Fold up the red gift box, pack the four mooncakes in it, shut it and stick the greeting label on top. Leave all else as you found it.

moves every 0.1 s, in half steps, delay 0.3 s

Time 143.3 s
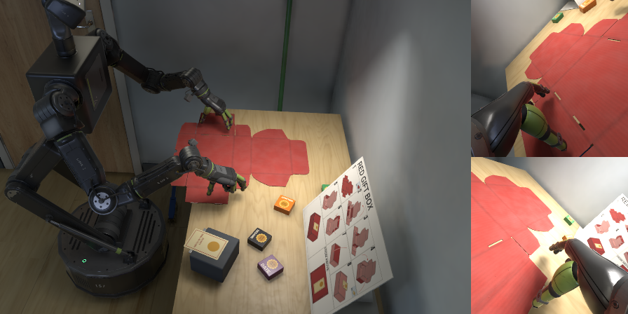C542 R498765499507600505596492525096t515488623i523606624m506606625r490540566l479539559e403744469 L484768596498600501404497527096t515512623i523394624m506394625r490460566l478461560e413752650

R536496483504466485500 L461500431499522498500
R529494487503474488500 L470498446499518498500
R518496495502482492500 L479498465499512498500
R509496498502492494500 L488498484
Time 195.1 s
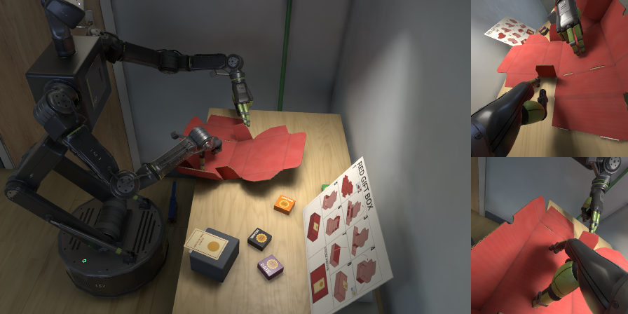C542 R479774549501600502528498596096t515487623i524606624m506608625r490540566l479539560e416741481 L510766613502600496468504595041t526416590i518359600m504361614r491462559l479462554e433728653

Rt498506502 L499494504505494504500
Rm500499501 L497486510518484511500
Rt498506501 L495478517529476516500
L494474521534470518500
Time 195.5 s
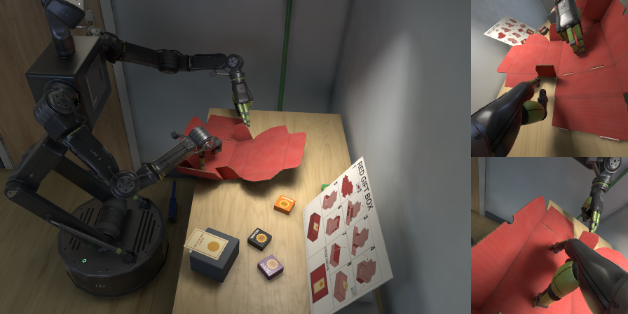C542 R479774549501600502528498596096t515488622i524606624m506609625r490540566l479539560e416741481 L510766614501600497468503595041t526416590i518359600m504361614r491462559l479462554e433728653

Rt498505501m500498501 L494476521536468520500
Rt499505501 L494476521536468520500
Rm500497501 L493488519531472517500
Rm500497501 L490506514521482512500
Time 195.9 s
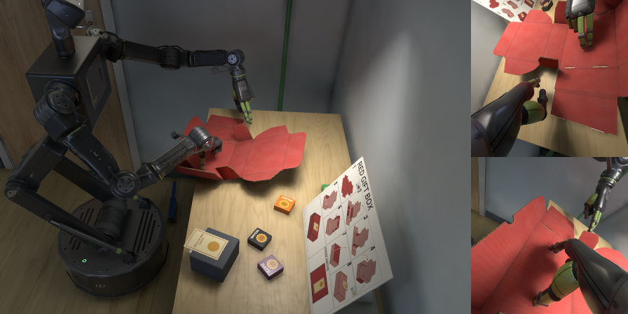C542 R479774549501600501528498596096t514490623i524606624m506609625r490540566l479539560e416741481 L508761619485597520449475582041t526416589i518359600m504361614r491462559l479462554e436722653

Rm500496501 L487524511512490508500
L483532508e490512512
Rm500495502 L479528507
R496516499497498503500t500505501 L475516508
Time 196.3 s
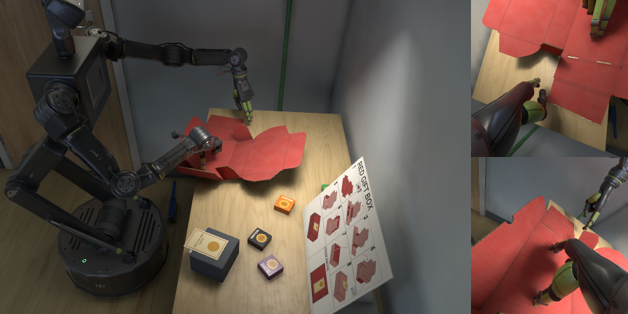C542 R479774549501600501528498596096t515490623i524606624m506609625r490540566l479539560e416741481 L506761623472590532441457569041t526416589i518359600m504361614r491462559l479462554e439718650

R499516498497494503500m500495502 L474506509
R501516496497490503500m500495502 L473500513
R501516496495486503500m500495502 L473500515
R503516497495484503500m500495502 L473500515
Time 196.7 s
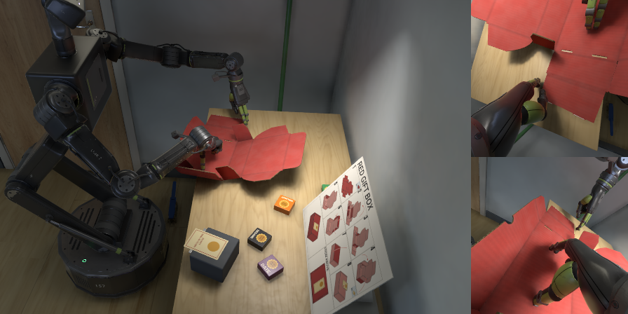C542 R479774549501600502526498597096t516490623i524606624m506608625r490540566l479539560e417741481 L501766625471590533441456568041t526416589i518359600m504361614r491462559l479462554e435722655

R503516497497484503500t496503500m500495502 L473500515m501501501
R502518494497486503500 L473500513
R502518494495488503500t494503500m501496501 L483498510m502502502
Rt492503500 L492494506m502503503
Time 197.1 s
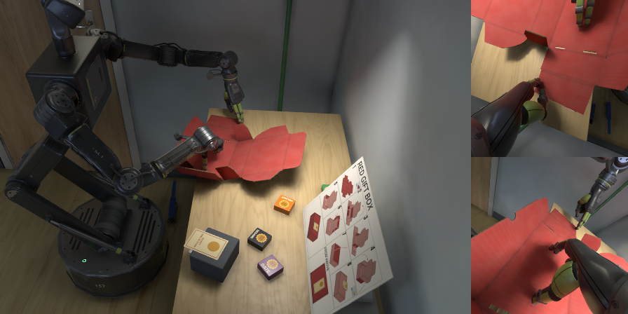C542 R481774549501600502516498599096t519492624i524606624m505606626r490540566l479539560e419739483 L495766628472590533441457568041t526416589i518359600m504360613r491462559l479462554e430724661

R497518495495496503500t494503500 L500480500m502504503
Rt494503500 L502460499502500501500t500500501m500501500
Rt494503500m501497501 L501450498m499499499
Rm502497501 L494452498m499497498
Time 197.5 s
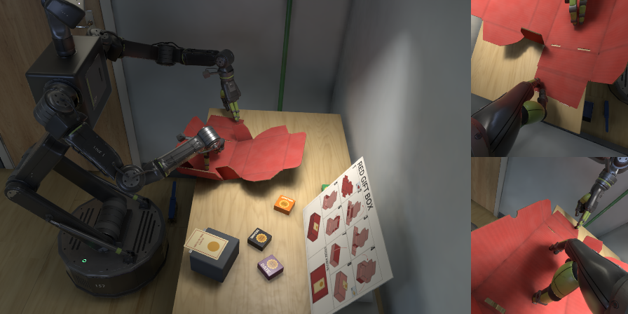C542 R481773549501600501511499599096t517493623i524606624m506605625r490540566l479539560e420738484 L492765630471590533441456568040t526416589i518359600m505362616r491462559l479462554e429724663

L494466498
L496484499t500500499
hold
L500498500
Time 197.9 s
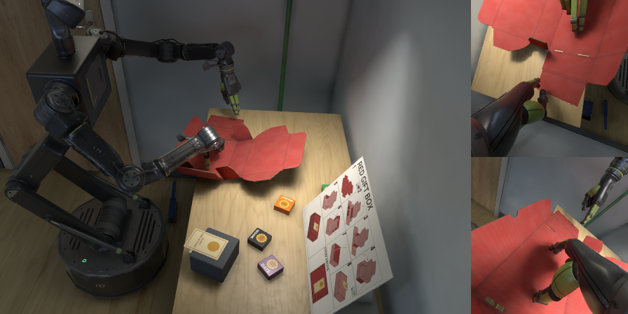C542 R481773549501600501511499599096t516493624i524606624m506606625r490540566l479539560e420738484 L492756629471590533441456568041t526416590i518359600m504361615r491462559l479462554e430721664

Rm502497502
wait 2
L499498498
R495518496497496503500t496502500
L499500498
Rm501498501
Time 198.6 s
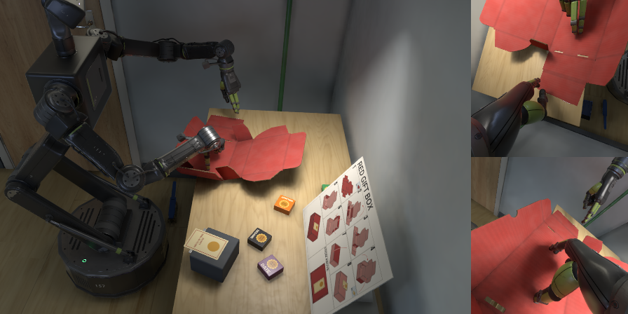C542 R482773549501600501512499599096t515494624i524606624m506606625r490540566l479539560e420738484 L492755629471590533441456568041t526416589i518359600m504360614r491462559l479462554e430720664

hold
hold
hold
R495514496493498502500t496502500 L521506477503490503500
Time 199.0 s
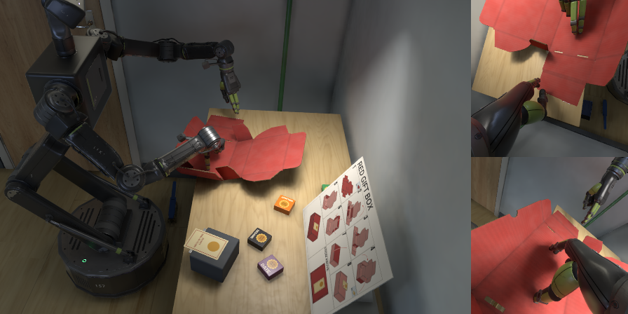C542 R482773549501600501511499599096t515494624i524606624m506606626r490540566l479539560e420738484 L492755629471590533441456567041t526416589i518359600m504360614r491462559l479462554e430721664

R494508498489498503500t497502500 L542516456505480505500
R494504498486498504500t500499500 L548524447507478506500
R494500498486498504500t503495500 L540528455507480504500
L520530472504488501500
Rt502495500 L501530490
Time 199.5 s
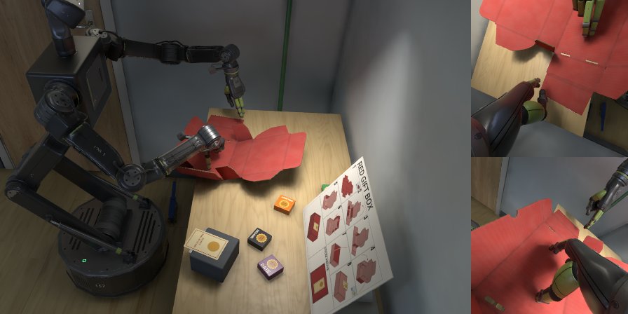C542 R482773549500600498511502599095t512496624i524606624m506606625r490540566l479539560e421738484 L498758623465588532436453561041t526416589i518359600m504360614r491462559l479462554e434720657

R494504498t501496499 L490524499500498500500
R494504498 L482514503
Rm502498500 L477506508
L472504511m502503501
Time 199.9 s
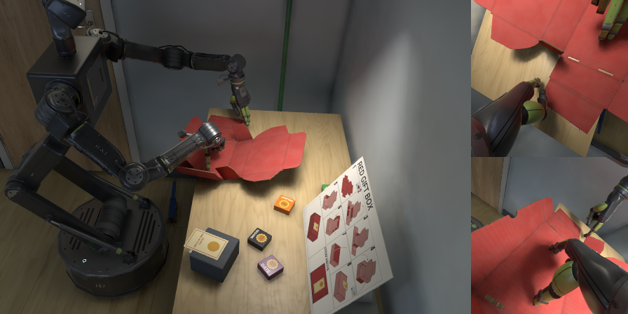C542 R482772549500600495511505599096t515488623i524606624m506607626r490540566l479539560e422736485 L501765618461586532433450554041t526416589i518359600m504360614r491462559l479462554e438721649

L471502515m503505503
Rm502497501 L470502517m503507504
L470502517t500500501m503508506
L472502517m502510507
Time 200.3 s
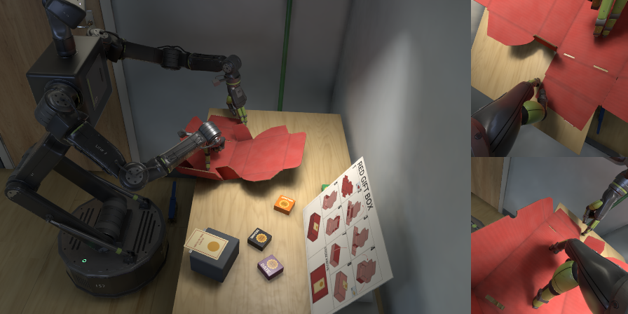C542 R482772549500600495511505599096t515487623i524606624m506607625r490540566l479539560e422736485 L497766620462587531432451554042t526416589i518359600m504359612r491462559l479462554e435723653

R497504497496500501500m499498501 L475502514t500500501m501507506
Rm498498501 L480502511m501507506
R499508496498500501500 L490498506m500505504
R499510496499500502500m498498501 L497488503m500505504
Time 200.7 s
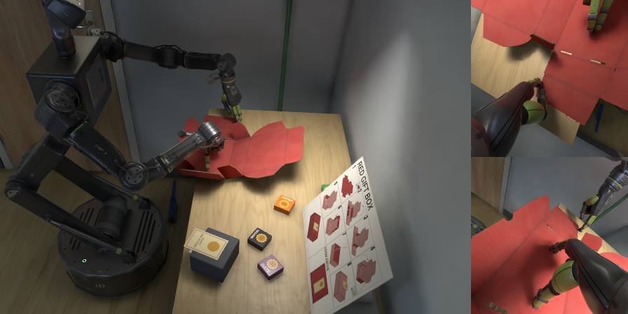C542 R481772549499600495510506599096t515487623i524606624m509606625r490540566l479539560e422736485 L492765623462587531432451554040t526416590i518359600m505362614r491462559l479462554e432725658

R497514495502502501500m498498501 L499468502t500500499m499504502e511480499
R498518493504502501500m497499501 L500450500m499499499e512472501
R498520493504500501500 L496448499m500496497
R497520495 L494458498m500496497
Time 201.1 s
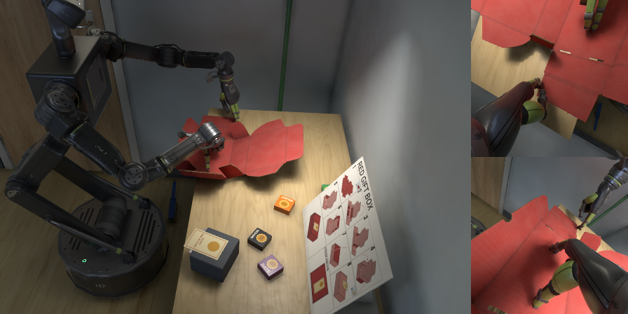C542 R481773549500600496510504599096t515487623i524606624m508605625r490540566l479539560e422737485 L490764624461587531432450554039t526416590i518359600m504365618r491462559l479462554e431725660

R497518495497502503500m497499501 L496474501m500497498
R499516496495502503500m496499501 Lt500500499
R499516498t500501501
Rm496500501
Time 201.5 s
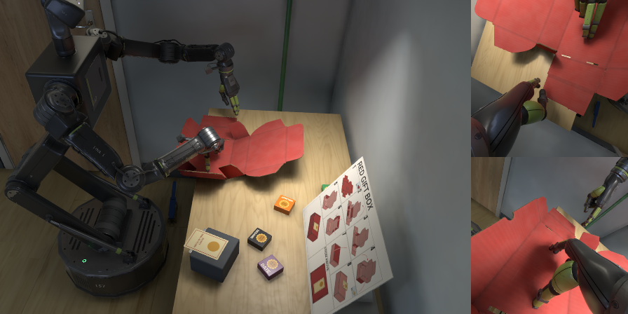C542 R481774549501600502509497600096t515487622i524606624m507606625r490540566l479539560e420738484 L490754624461587532432450554041t526416589i518359600m504361615r491462559l479462554e433720660

Li503501501
Rt501503501 Lt500500501i506504504
Li506505505
Li504504504
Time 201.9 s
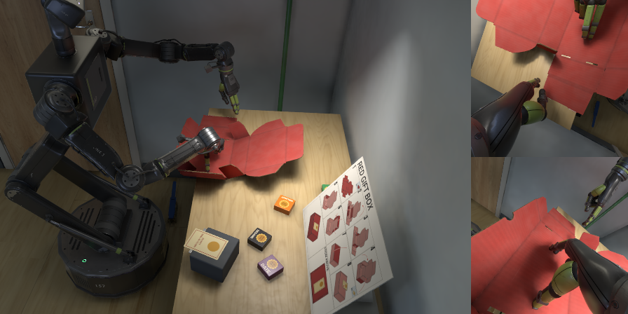C542 R481774549501600502509498600096t515486622i524606624m507606625r490540566l479539560e420738484 L490754624461586531432450554041t526416588i518359600m504360614r491462559l479462554e433720660

Rm496500502
Rt501503501
Rt501504501
hold
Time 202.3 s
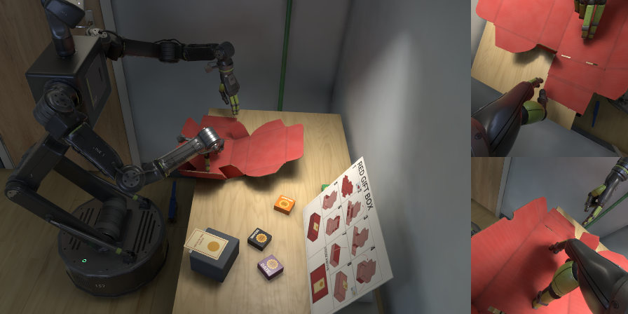C542 R481774549501600502509498600096t515487623i524606624m507606625r490540566l479539560e420738484 L490754624461586532432450554038t526416589i525365606m504360614r491462559l479462554e433720660

Lt500500499
hold
hold
Rm496500501
hold
Rt500504502
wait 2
Rt501504501
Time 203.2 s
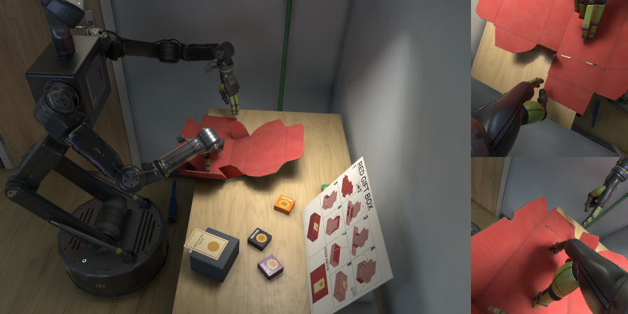C542 R481774549501600502509497600096t515487623i524606624m506606625r490540566l479539560e420738484 L490754624461586532432450554038t526416588i525365606m504360614r491462559l479462554e433720660

Rt501504501
L499500502498502499500
L488506507493508494500
L474512511486514490500
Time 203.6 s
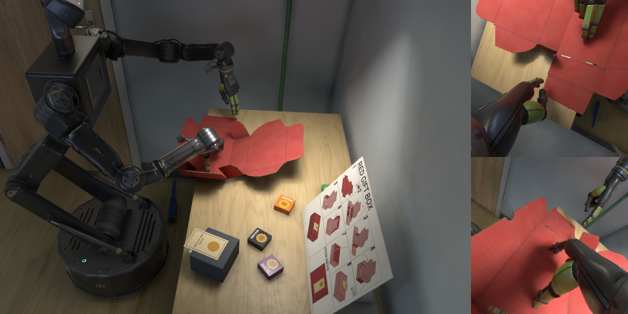C542 R481774549501600502509498600096t515488623i524606624m506606625r490540566l479539560e420738484 L490754624461586532432450554038t526416588i525365606m504360614r491462559l479462554e433720660

L464516517481520486500
Rt500505501m496499500 L461518520478524483500
L459520522478526483500
L457520521478526483500
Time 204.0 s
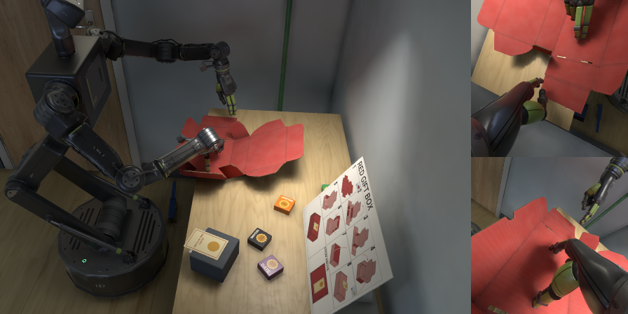C542 R481774549501600502509498600096t515487623i524606624m506607625r490540566l479539560e420738484 L485756626470592527435460565038t526416588i525365606m504360614r491462559l479462554e426723668

Rm497499501 L457520519478526483500
Rt501505501 L457520519478524483500
Rm497498502 L451524519477522485500
L443530517477520487500
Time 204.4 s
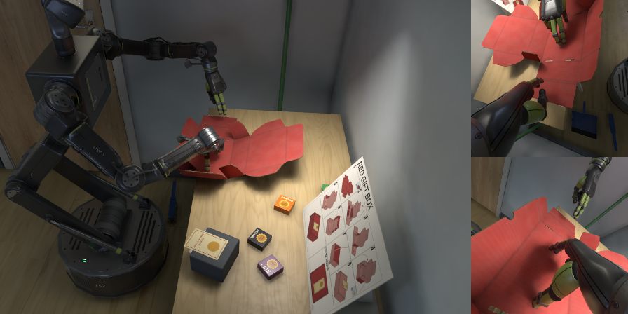C542 R481774549501600502509498600096t515487622i524606624m506607624r490540566l479539560e420738484 L478760630486597517445478580038t526416588i525365606m504360614r491462559l479462554e414726678

R499516498 L426538512477512487500
Rt501504501 L412544509478504490500
L406544503480500490500e405434548
Rt501504501m498498502 L410542496481500493500e434410542
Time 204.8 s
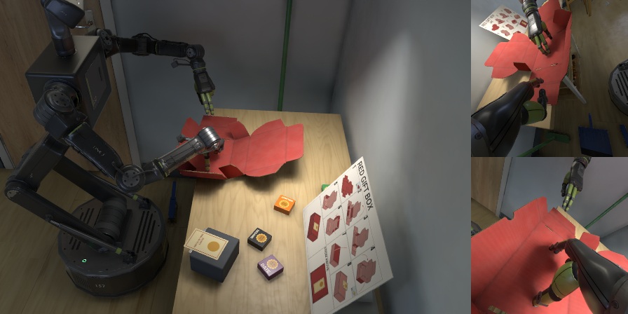C542 R481774549501600502509498600096t515489623i524606624m506607625r490540566l479539560e420738484 L467766633499600502457498590038t526416588i525365606m504360614r491462559l479462554e397726688

L432530477487500496500e468432524
L458518457492500498500
Rt501504501 L488498447
Rt501504501 L514480450503502503500
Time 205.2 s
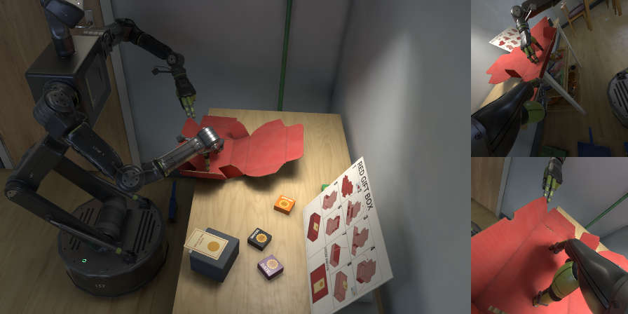C542 R481774549501600502509498600096t515490623i524606624m505607625r490540566l479539560e420738484 L446776631507599487459515590038t526416588i525365606m504360614r491462559l479462554e376709699

L536464462511504505500
L549456474515506506500m501500499
Rm499498501 L556456478519508507500
L559458475521512508500m501498497
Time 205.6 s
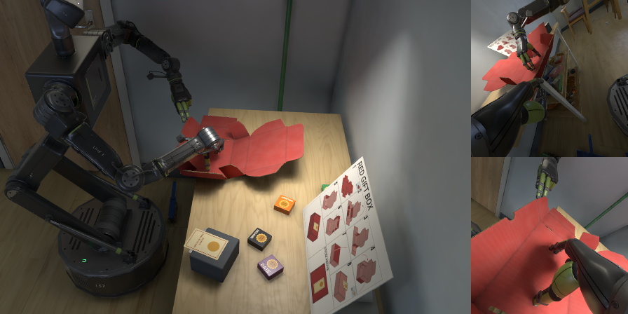C542 R481774549501600502509498600096t515490623i524606624m506607626r490540566l479539560e420738484 L446774622506599487460514591038t526416588i525365606m504361614r491462559l479462554e378715698

L558462464521514508500m500496496
L552466454521516508500m499494496
L540472447523516506500m497496498
L524478438522516504500m496499500
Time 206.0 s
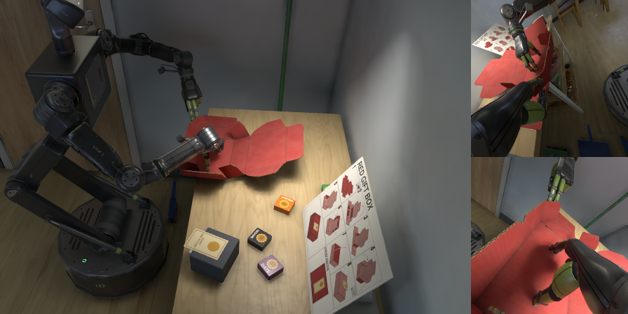C542 R481774549501600502510498600096t516490623i524606624m506607625r490540566l479539560e420738484 L458765618500600501466499594037t526416588i525365606m505362614r491462559l479462554e393726689

L500490434522516504500m498501502
L479502436520514503500i501497498m501502502
L469510448516510502500i502498498
L469512462514506502500i503498498
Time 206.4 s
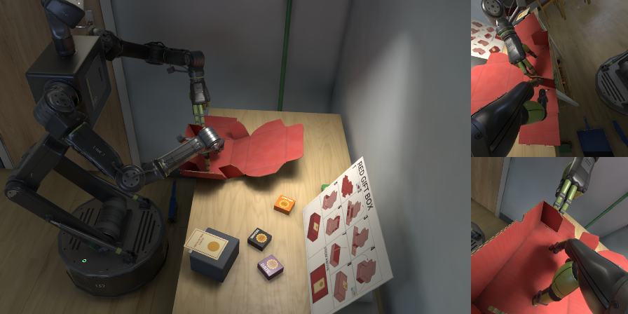C542 R481774549501600502510498600096t516490623i524606624m507607625r490540566l479539560e420738484 L464760606496598518478482596038t526416588i524367607m502358612r491462559l479462554e414730675

Rm498497501 L485506487506502502500i503499499m501501500
Rt500504501 L504496514496498499500
L521490543486494498500i501501501
Rm497497501 L528490564478490496500i498503503
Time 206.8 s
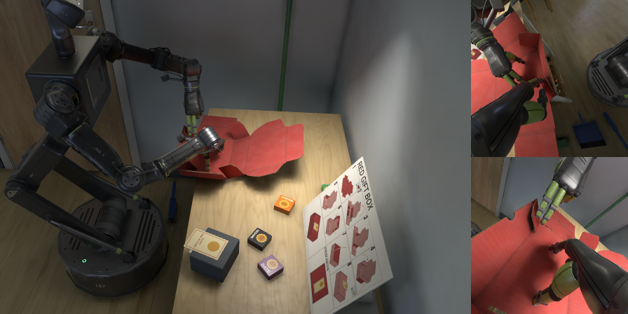C542 R481774549501600502510498600096t516490623i524606624m507607625r490540566l479539560e420738484 L459762597495595530484470594039t526416588i526364605m504360614r491462559l479462554e423732665

L513500579476486495500i497503503
L494510581478484496500i498501501
L484512566485486496500
Rt500505501 L483510547488490497500i501498498
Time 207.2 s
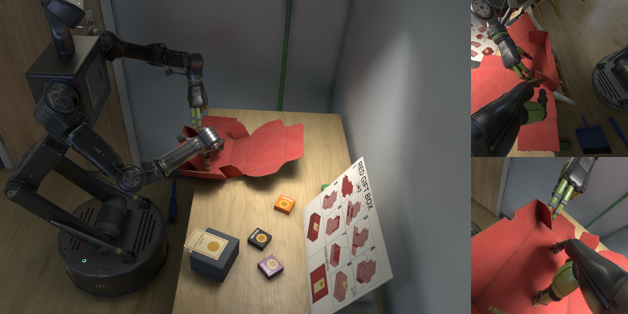C542 R481774549501600502510498600096t516490623i524606624m506607625r490540566l479539560e420738484 L463761609496599516477483596038t526416588i525365607m504361614r491462559l479462554e413730676

Rt500505501 L491506524i501497497
L498502508
Li500497497
Rm498497502
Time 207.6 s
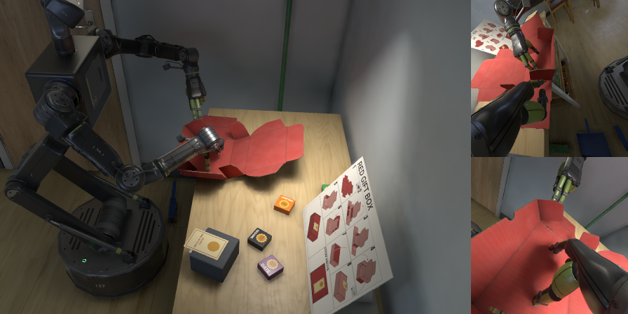C542 R481774549501600502510498600096t515490623i524606624m506607625r490540566l479539560e420738484 L460763620498600507469493595037t526416588i525366608m504361614r491462559l479462554e401727686

L501500498i500497497
hold
Rm499496502 L501500498
L501502496
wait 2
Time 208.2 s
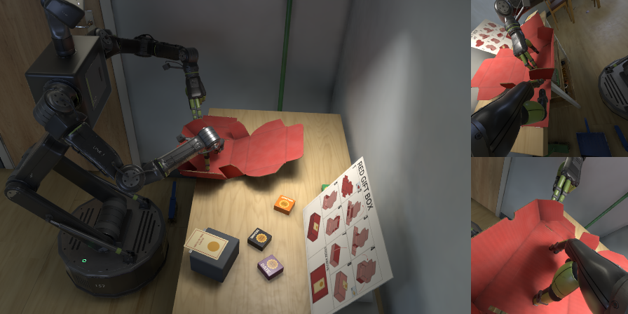C542 R481774549501600502509498600096t515491623i524606624m506607625r490540566l479539560e420738484 L460763620498600507470493595038t526416588i525365607m504361614r491462559l479462554e400727686

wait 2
Rm498496501
R497516497495502503500 L504496499498496501500t496520520i500526515m502533512r500497507l500499503
R493506496495506503500 L519488491490484512500t490569538i499532518m502536512
R488496497495510503500 L534482483481472524500t491584533i499523513m502523508
R487484496495514503500m499495501 L544474477474464532500t494569515i499506503m500506501l501500502
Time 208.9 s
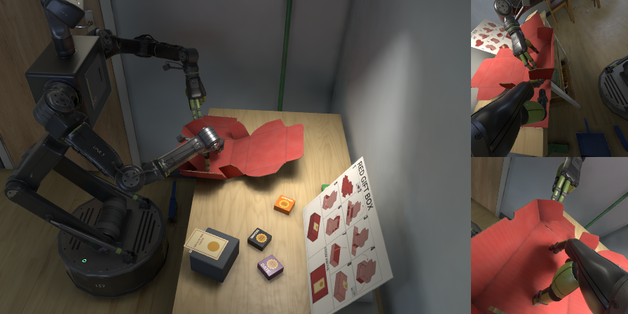C542 R481774549501600502510498600096t516491623i524606624m506607625r490540566l479539560e420738484 L460763620498600507469493595037t526416589i525366607m504362614r491462559l479462554e400727686

R486474498498516501500t500499500 L547468474471458538500t497540498
R487472509498512501500t500496500m501501500 L547468472470456539500t499518496l500500502
R492480521498508501500t500495500m502503499 L547470472470456539500
R498490529t500496499m502504499 L549476472469456537500
